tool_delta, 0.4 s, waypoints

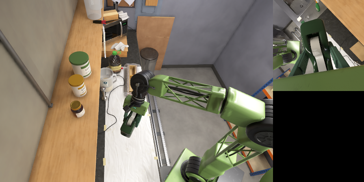R 29 721 336, -17 91 -39, -92 0 40, 57. Base. Camera 1443, 6 80 60, 100 -8 0

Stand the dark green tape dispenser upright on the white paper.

R501500498500500500490 B493506488
